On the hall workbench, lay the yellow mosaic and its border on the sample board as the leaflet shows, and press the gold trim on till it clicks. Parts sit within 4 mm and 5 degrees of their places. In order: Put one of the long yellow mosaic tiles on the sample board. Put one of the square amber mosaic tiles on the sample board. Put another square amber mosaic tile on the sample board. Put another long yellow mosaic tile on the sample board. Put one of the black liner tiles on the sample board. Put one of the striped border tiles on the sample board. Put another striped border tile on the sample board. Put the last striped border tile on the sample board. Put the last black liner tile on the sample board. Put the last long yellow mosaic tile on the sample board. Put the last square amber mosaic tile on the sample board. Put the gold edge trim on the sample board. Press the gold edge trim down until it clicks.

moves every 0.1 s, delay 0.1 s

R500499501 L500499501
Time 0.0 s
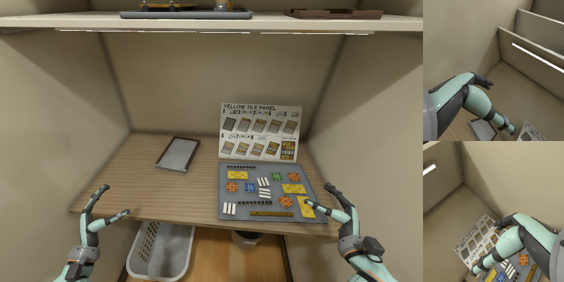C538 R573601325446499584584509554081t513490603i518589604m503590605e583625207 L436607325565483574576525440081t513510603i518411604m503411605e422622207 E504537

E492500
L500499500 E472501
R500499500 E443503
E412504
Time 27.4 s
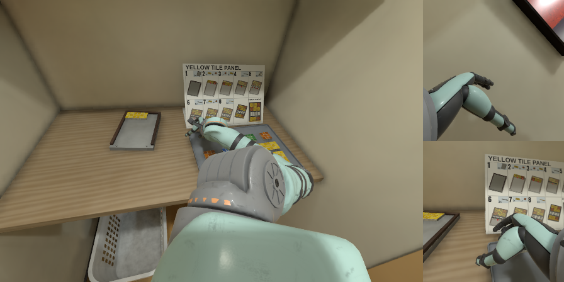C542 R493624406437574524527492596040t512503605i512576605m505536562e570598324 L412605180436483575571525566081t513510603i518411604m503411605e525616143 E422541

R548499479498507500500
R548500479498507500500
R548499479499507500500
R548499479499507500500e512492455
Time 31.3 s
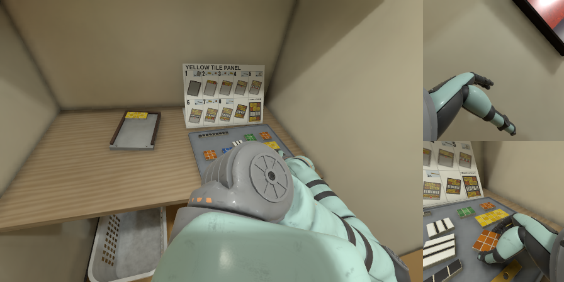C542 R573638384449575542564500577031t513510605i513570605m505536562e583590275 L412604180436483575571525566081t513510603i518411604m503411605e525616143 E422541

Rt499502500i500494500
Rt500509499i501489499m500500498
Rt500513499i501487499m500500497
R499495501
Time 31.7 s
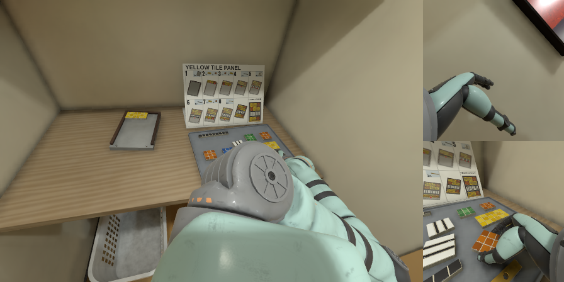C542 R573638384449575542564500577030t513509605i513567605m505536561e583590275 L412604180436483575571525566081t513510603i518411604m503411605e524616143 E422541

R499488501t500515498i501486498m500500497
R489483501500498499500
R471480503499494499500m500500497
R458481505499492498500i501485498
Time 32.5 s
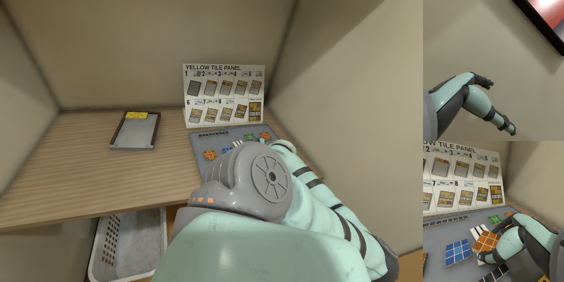C542 R549627386447578533551498586029t513510605i512567605m505537555e583591280 L412604180436483575570525566081t513510603i518411604m503411605e525616143 E422541

R452491511499491498500t501515498m500501498
R453494514499491498500
R453497517500492499500
R453498519500492499500
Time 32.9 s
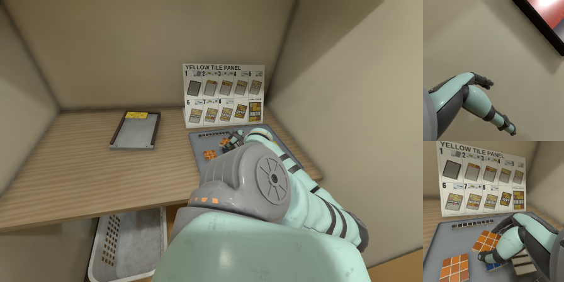C542 R528624391445580525540498592030t513510605i512567605m505537553e581595293 L412604180436483575571525566081t513510603i518411604m503411605e525616143 E422541

R453498519499492498500
R454498518499492498500
R454498518500492498500
R453497519500492498500
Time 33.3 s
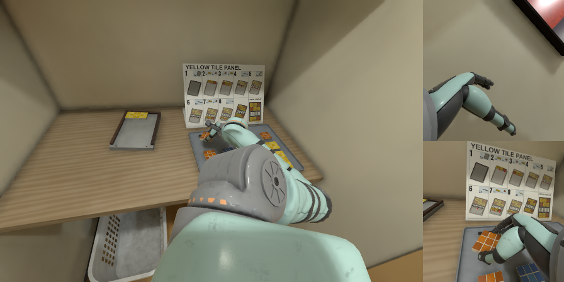C542 R507624400445582517528499596030t513510605i512567605m505537553e575600311 L412604180436483575571525566081t513510603i518411604m503411605e525616143 E422541

R454498519500492498500
R454498519500493498500
R454498519500493499500
R456500521500493499500
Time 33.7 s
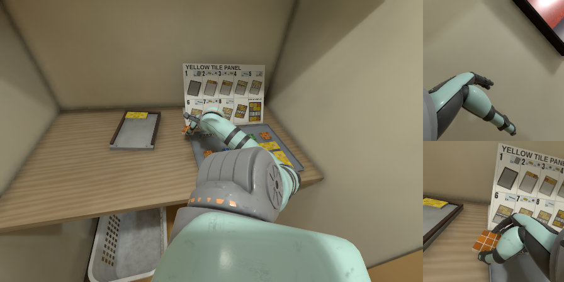C542 R487624408446583510516498599030t513510605i512567605m505537553e563602329 L412604180436483575571525566081t513510603i518411604m503411605e525616143 E422541

R458501525500493498500
R459502527500493498500
R460503527500494499500
R460503527500494499500
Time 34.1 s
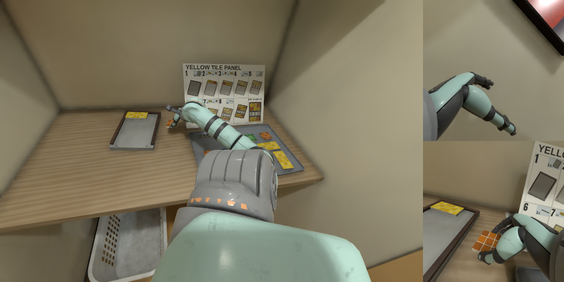C542 R468626420447585504505499600030t513510605i512567605m505537553e547600344 L412604180436483575571525566081t513510603i518411604m503411605e525616143 E422541

R459503527500494499500
R461503525500494499500
R465502522500495499500
R472501518500496499500
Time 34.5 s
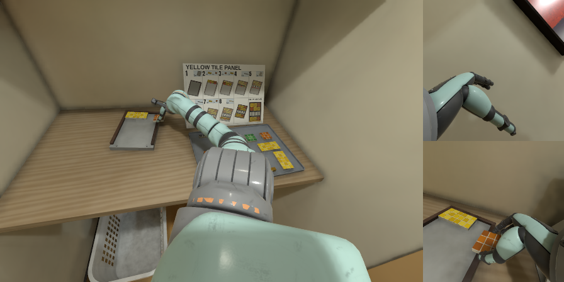C543 R451628432449586498496500600030t513510605i512567605m505537553e528596354 L412604180436483575571525566081t513510603i518411604m503411605e525616143 E422541

R481500513501497499500
R489500507501498500500
hold
hold
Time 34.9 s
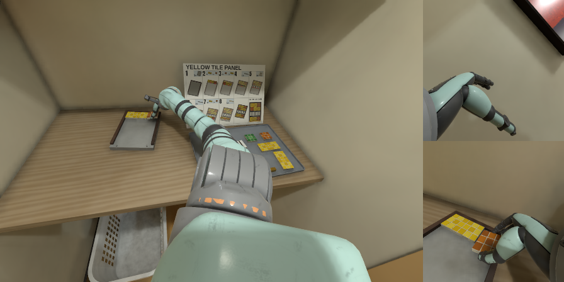C543 R443629437450586495491500600030t513510605i512567605m505537553e515593358 L412604180436483575571525566081t513510603i518411604m503411605e525615143 E422541

hold
hold
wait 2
R501498498
hold
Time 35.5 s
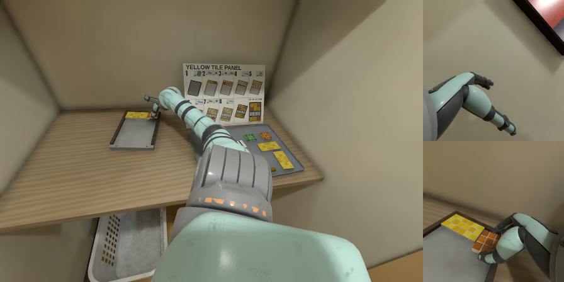C543 R443629437450586496491500600030t513510605i512567605m505537553e515593358 L412604180436483575571525566081t513510603i518411604m503411605e525616143 E422541

hold
hold
R500500499
R499503499500501499500
R499505499
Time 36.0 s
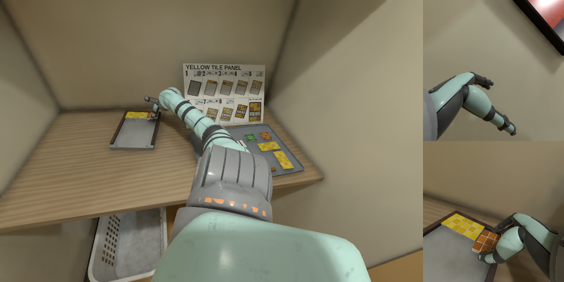C543 R443629437450586496492500600030t513510605i512567605m505537553e515593358 L412604180436483575571525566081t513510603i518411604m503411605e525616143 E422541

R499506499
R497503499
R495500499
R496498498
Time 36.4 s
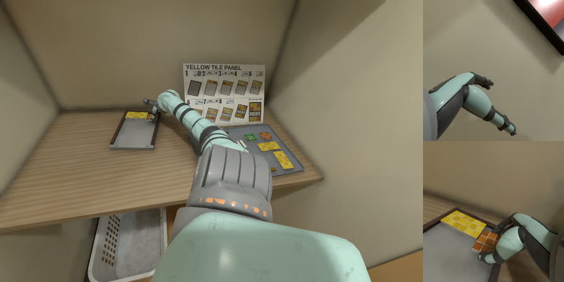C543 R442632437450587496492500600030t513510605i512567605m505537553e513594358 L412604180436483575571525566081t513510603i518411604m503411605e525616143 E422541

R497498498500500501500
R500500499500500505500
R502501499499500510500
R503502499499500511500
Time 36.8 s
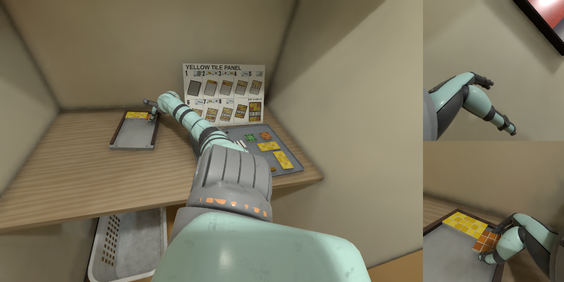C542 R441633437447585496492500600030t512510605i512567605m505537553e512594357 L412604180436483575571525566081t513510603i518411604m503411605e525616143 E422541

R503503499499500510500
R502502500500500508500
R502500499500500504500
hold
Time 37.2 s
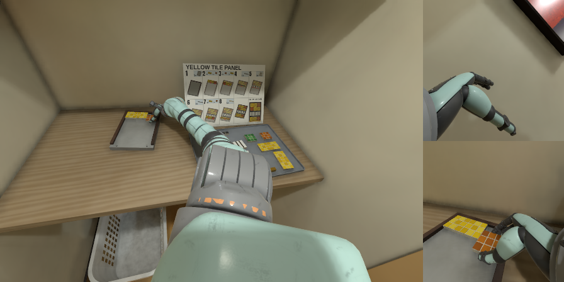C543 R442634437435576495492500600030t513510605i512567605m505537553e514597355 L412604180436483575571525566081t513510603i518411604m503411605e525616143 E422541

hold
R500498499
hold
Rt501511499i501489499
Rt500504500i500496500
Rt500499500i500501500
Rt500499500i500501500
Rt500498500i500502500
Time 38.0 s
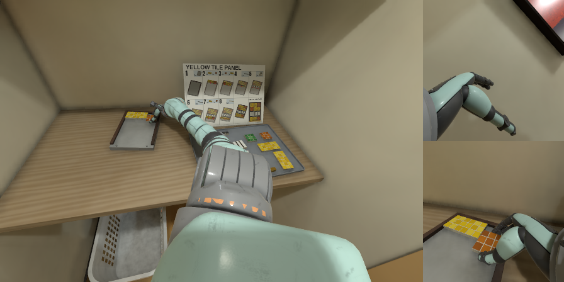C542 R442634437435576495492500600031t513509605i512568606m505537553e515597355 L412604180436483575571525566081t513510603i518411604m503411605e525616143 E422541

Rt500498500i500502500
Rt500495500i500506500m500500501
Rt500495500i500506500m500499505
Rm500500505
Rt500499500m500500505
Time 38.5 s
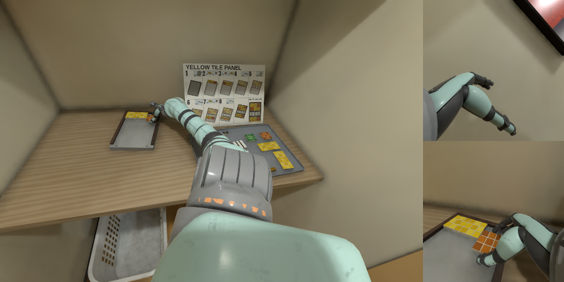C542 R442634437435576495492500600038t512505605i512573606m505537553e515597355 L412604180436483575571525566081t513510603i518411604m503411605e525616143 E422541

R500497499502500501500m500500505
R500495499508500501500
R501493499513499501500m500500503
R501494502510499501500
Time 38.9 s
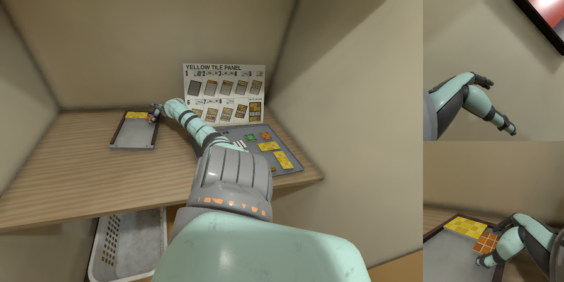C543 R441634437434575499492495600041t512503605i512576606m505537561e516598355 L412604180436483575571525566081t513510603i518411604m503411605e525616143 E422541

R499497505504500501500
R499499509
R499498511i501500500
R499498510
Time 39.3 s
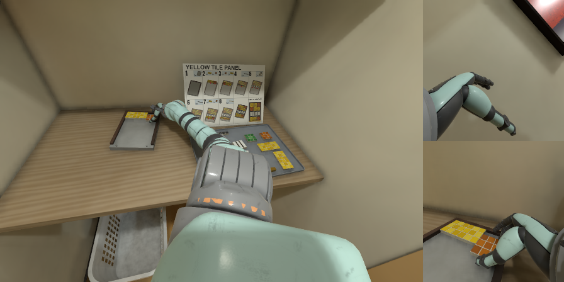C542 R441633440433574505491486599041t513503605i512576606m505537562e515598355 L412604180436483575571525566081t513510603i518411604m503411605e525616143 E422541

R500498508
R500497505
hold
hold
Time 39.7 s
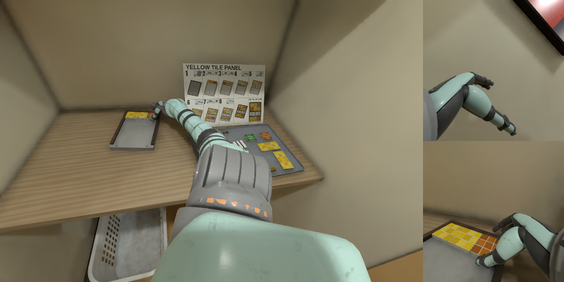C543 R441633444433574505491486599041t512503605i513576606m505537562e511595356 L412604180436483575571525566081t513510603i518411604m503411605e525616143 E422541

hold
hold
R504489495t501501500
R509480489
R522482481499498500500
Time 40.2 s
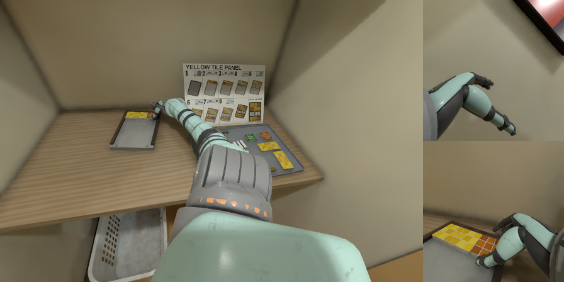C543 R442631443433574505492486599041t512503605i513576606m505537562e513596356 L412604180436483575571525566081t513510603i518411604m503411605e525616143 E422541

R533487473498497500500
R538490470498497499500
R540492470498496499500
R539494470498496500500
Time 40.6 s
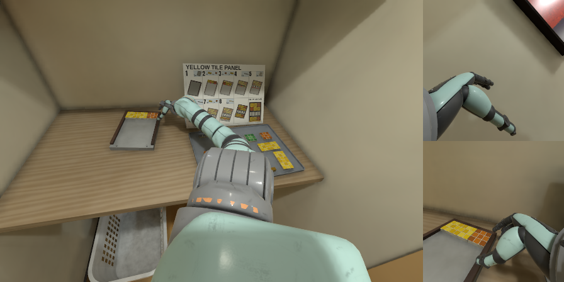C543 R454625433434575502489488599040t513503605i513576606m505537562e533597352 L412604180436483575571525566081t513510603i518411604m503411605e525616143 E422541

R539495470497496500500
R539497470497496500500
R539498470498496500500
R539498470498496499500
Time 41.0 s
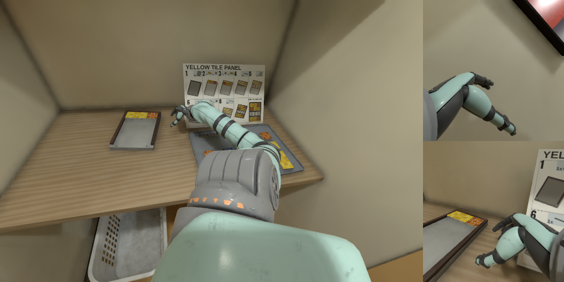C542 R471624420435576497484491598040t513503605i513576606m505537562e554595344 L412604180436483575571525566081t513510603i518411604m503411605e525616143 E422541

R539499470497497499500
R539499470497497500500
R539499470497496500500
R538501471498496500500
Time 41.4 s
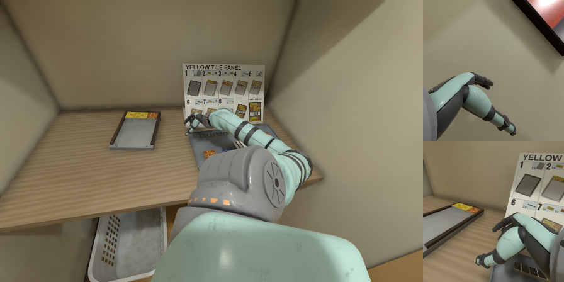C542 R489624407436576492480494598040t513503605i513576606m505537562e570590332 L412604180436483575571525566081t513510603i518411604m503411605e525616143 E422541

R538504471498496499500e523494466
R538507471497497499500
R537509471497497500500
R534508474498497500500
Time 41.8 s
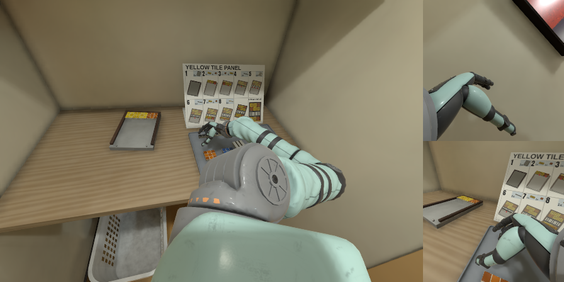C542 R506626394437577486475497597040t513503605i513576606m505537562e581587317 L412604180436483575570525566081t513510603i518411604m503411605e525616143 E422541

R529507478498497500500e506506469
R522506483e500512475
R515504488499498499500e499508484
R507501494
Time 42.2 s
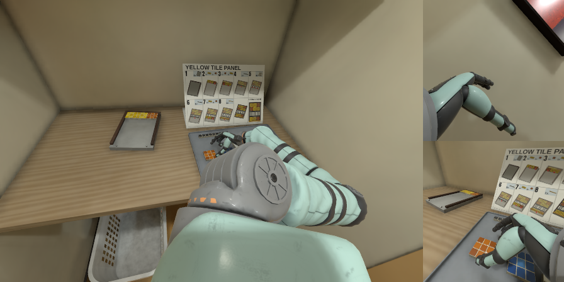C542 R519629384438576482472499596040t513503605i513576606m505537562e584589304 L412604180436483575570525566081t513510603i518411604m503411605e524616143 E422541

hold
hold
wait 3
R498499500
hold
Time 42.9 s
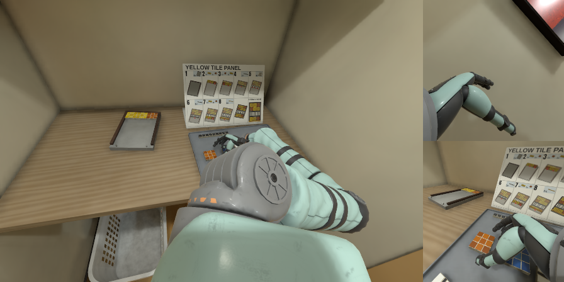C542 R521630383439577481471500596040t513503605i513576606m505537562e584590302 L412604180436483575571525566081t513510603i518411604m503411605e525616143 E422541

hold
hold
R492504502
R485509504
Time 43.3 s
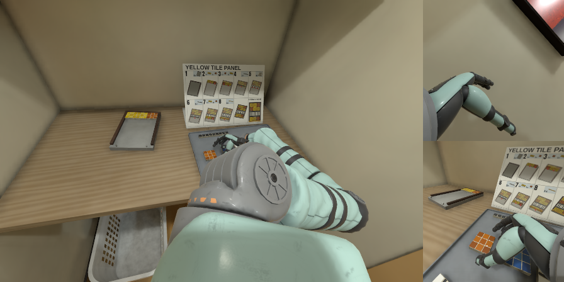C542 R520631383439577481471500596040t513503605i513576606m505537562e584590302 L412604180436483575571525566081t513510603i518411604m503411605e525616143 E422541

R485511504
R488512503500500500500
R492510502
R497508500
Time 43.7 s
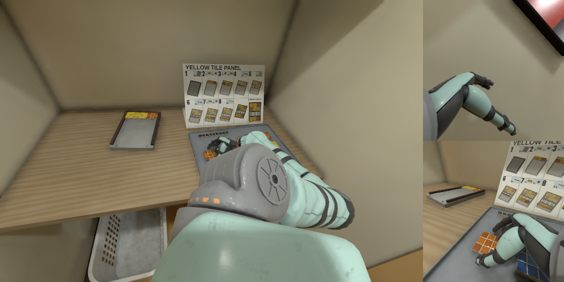C542 R515636384438576481471500596040t513503605i513576606m505537562e581594305 L412604180436483575571525566081t513510603i518411604m503411605e525616143 E422541

R499505499
hold
Rt499500500
hold
Rt499502500i500498500
Rt499507500i500492500
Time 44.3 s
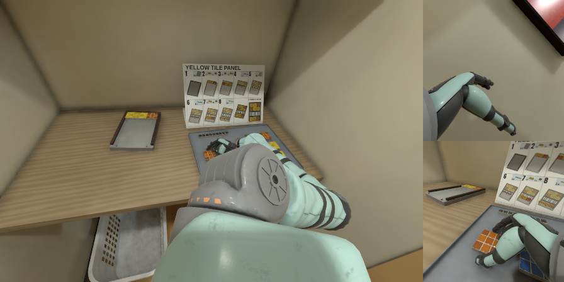C542 R514638384438576481471500596040t514503605i513576606m505537562e580595306 L412605180436483575571525566081t513510603i518411604m503411605e525616143 E422541

Rt499501500i500499500
Rt499507500i500494500m500500499
Rt499512499i500489499m500500497
Rt500514499i501487499
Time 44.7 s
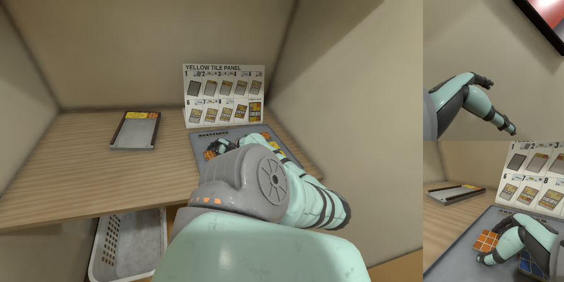C542 R514638384438576481471500596033t514508605i513570606m505537562e580595306 L412605180436483575571525566081t513510603i518411604m503411605e525616143 E422541

R499498500t500514498i501486498m500500497
R499491500t500514498m500500497
R496483501t500514498i500486498
R481479507500501500500m500500497
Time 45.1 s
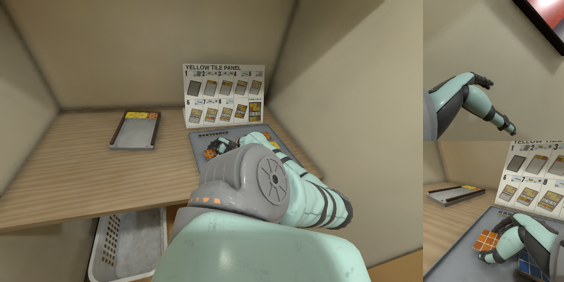C542 R514636384438576481471500596029t513511604i513568605m505537558e580594305 L412604180436483575571525566081t513510603i518411604m503411605e525616143 E422541

R465479513500503501500e495496525
R456481516500503501500e488501531
R453484518500503500500m500500498e483504534
R452486518501503500500e479507534
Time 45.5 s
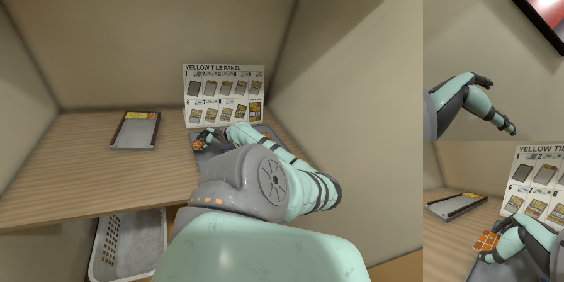C542 R501629390437576482474500596029t513511604i512568605m505537555e578592316 L412605180436483575570525566081t513510603i518411604m503411605e524616143 E422541

R452488517501503500500e474510533
R453491517500503500500i502486498m500501498e469512532
R452495518500503500500
R452498518500503500500
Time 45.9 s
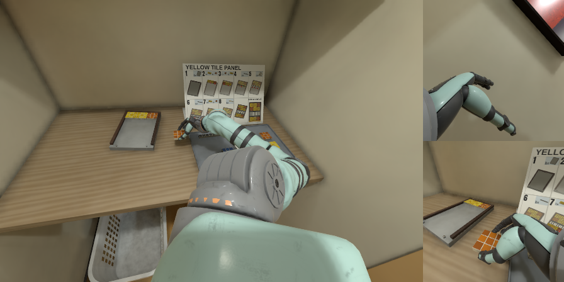C542 R478624399437576485478501598029t513511604i512568605m505538553e567596331 L412604180436483575571525566081t513510603i518411604m503411605e525616143 E422541

R452499518501504500500
R452498518501504500500
R452498517500503500500
R452501517500503499500
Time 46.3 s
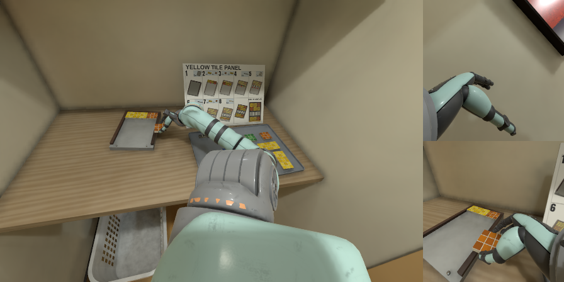C542 R459624406436576488483500598029t513511604i513568605m505538552e549600343 L412604180436483575571525566081t513510603i518411604m503411605e525616143 E422541

R452503517501503500500
R453506517501503500500
R454508516500503500500
R458508514500503500500
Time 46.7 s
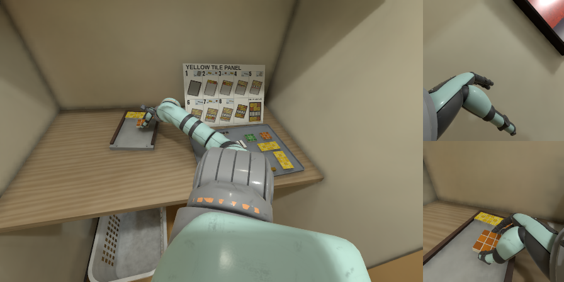C542 R436626416435576491487501599029t513511604i513568605m505538552e528602350 L412604180436483575571525566081t513510603i518411604m503411605e525616143 E422541

R463507512501503500500
R472505509
R481503505501502499500
R491501502
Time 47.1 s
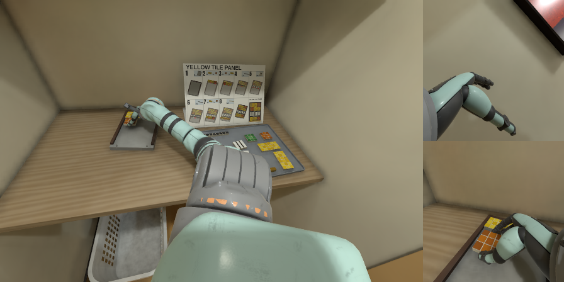C543 R422630421435576493490501600029t513511604i513568605m505538552e509601352 L412604180436483575571525566081t513510603i518411604m503411605e525616143 E422541

R498499499500500500500
hold
hold
hold
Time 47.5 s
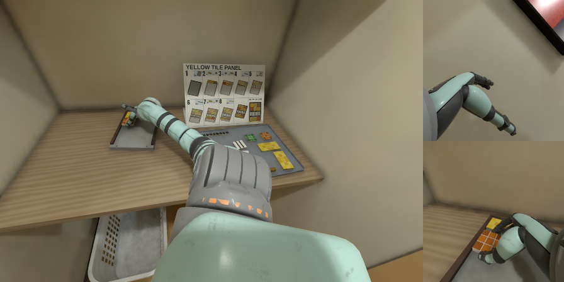C542 R420630422435576494491500600029t513511604i513568605m505538552e506601352 L412604180436483575571525566081t513510603i518411604m503411605e525616143 E422541

hold
R502497499
hold
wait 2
R500501499
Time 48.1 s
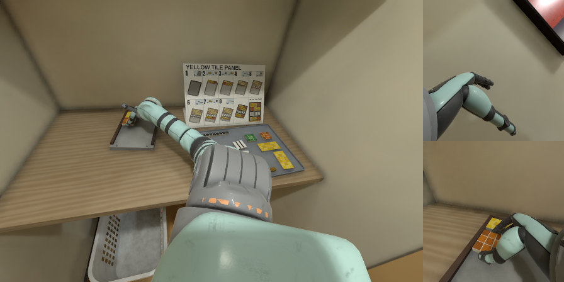C542 R420630422435576494491500600029t513511604i513568605m505538552e506601352 L412604180436483575571525566081t513510603i518411604m503411605e525616143 E422541

R499504500
R498506500
R498506499
R497503499
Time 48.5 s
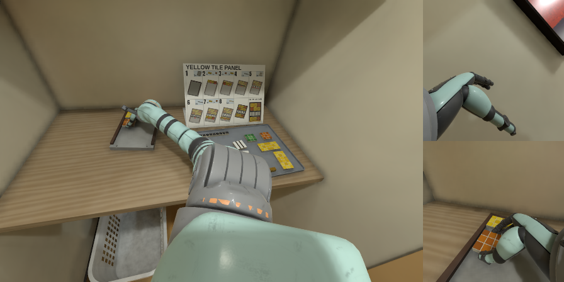C542 R419633422436576494491500600029t513511604i513568605m505538552e505601352 L412604180436483575571525566081t513510603i518411604m503411605e525616143 E422541

R497501499
R497500498
hold
hold
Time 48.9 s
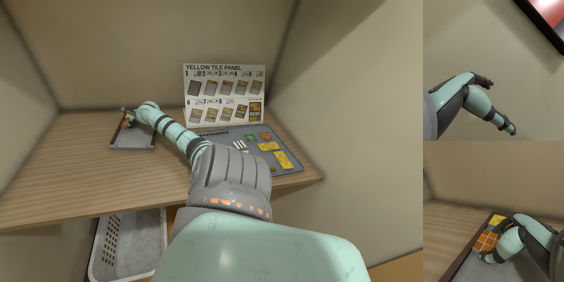C542 R418634422435576494491500600029t513511604i513568605m505538552e503601352 L412604180436483575571525566081t513510603i518411604m503411605e525616143 E422541

R500498499
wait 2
Rt501507500i501493500
Rt499500500i500499500
Rt500499500i500501500
Rt500499500i500501500
Rt500498500i500502500
Rt500497500i500503500
Rt500493500i500507500m500499504
Rt500495500i500506500m500498506
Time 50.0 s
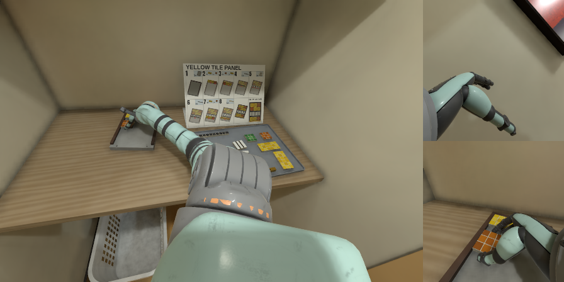C542 R417634422436576494491500600034t513508605i513571605m505538552e503601352 L412604180436483575571525566081t513510603i518411604m503411605e525616143 E422541

Rm500499507
Ri500501500m500500505
R501496499505500501500m500500504
R501493498512500501500i500499500
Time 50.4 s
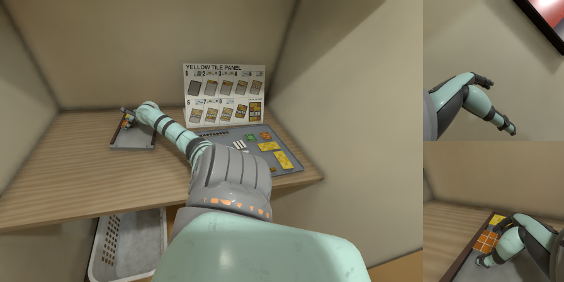C542 R417635422436576494491500600041t513503605i513576605m505536560e503601352 L412604180436483575571525566081t513510603i518411604m503411605e525616143 E422541

R500492500513500501500
R500495504
R500498507502500501500
R499498511
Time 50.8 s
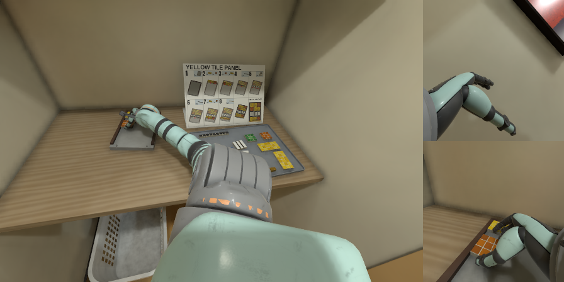C542 R417633424435575505491486599041t513503605i513576605m505536562e504604350 L412604180436483575571525566081t513510603i518411604m503411605e525616143 E422541

R499498511
R500497510
R500497507
hold
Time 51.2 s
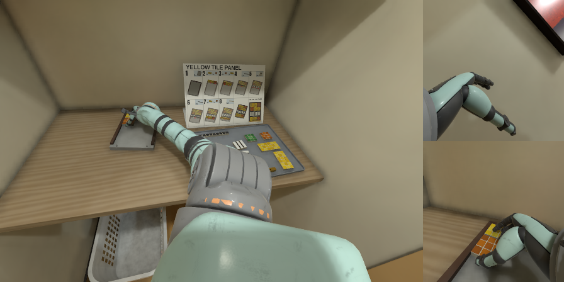C542 R417633429434575505491485599041t513503605i513576605m505536562e502600352 L412604180436483575571525566081t513510603i518411604m503411605e525616143 E422541

hold
hold
R506488496500502500500
R513480491500503500500
R529483487499506501500
